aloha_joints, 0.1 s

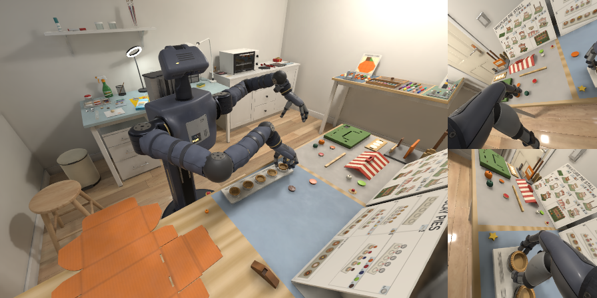R joints 89 -5 -92 90 55 -72 69, 466 204 40, 0 0 -100, 84 54 0, 43, tips 15 17 125, 24 74 126, 6 75 125, -10 41 60, -21 41 54. L joints 95 104 -70 127 83 -80 35, 380 450 170, 0 0 -100, -98 -21 0, 96, tips 15 12 123, 21 -106 124, 4 -106 125, -13 -107 122, -28 -104 102. Torso joints 551. Base. Camera 701 -494 621, -54 62 -57, 76 64 -3
[1.664, 1.823, -1.226, 2.222, 1.450, -1.398, 0.611, 1.00, 0.015, 0.012, 0.123, 0.021, -0.106, 0.124, 0.004, -0.106, 0.125, -0.013, -0.107, 0.122, -0.028, -0.104, 0.102, 1.558, -0.090, -1.606, 1.578, 0.964, -1.263, 1.198, 0.44, 0.015, 0.017, 0.125, 0.024, 0.074, 0.126, 0.006, 0.075, 0.125, -0.010, 0.041, 0.060, -0.021, 0.041, 0.054, 0.551, 0.000, 0.000, 0.000]

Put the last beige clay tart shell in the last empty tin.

[1.664, 1.823, -1.226, 2.222, 1.449, -1.398, 0.611, 1.00, 0.015, 0.012, 0.123, 0.021, -0.106, 0.124, 0.004, -0.106, 0.125, -0.013, -0.107, 0.122, -0.028, -0.104, 0.102, 1.551, -0.092, -1.612, 1.573, 0.957, -1.257, 1.198, 0.29, 0.016, 0.018, 0.125, 0.024, 0.072, 0.126, 0.006, 0.074, 0.125, -0.010, 0.041, 0.060, -0.021, 0.040, 0.054, 0.551, 0.000, 0.000, 0.000]
